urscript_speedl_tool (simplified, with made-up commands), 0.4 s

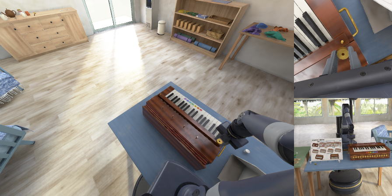R 388 585 177, 0 100 -1, 43 -1 -90, 26. Base. Camera 775, 0 78 63, 100 0 0

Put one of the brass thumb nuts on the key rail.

speedl(in_tool([0.003, 0.003, 0.001, 0.00, 0.00, 0.00]), a=5)
rq_move(254)
set_base([0.000, 0.000, 0.000])
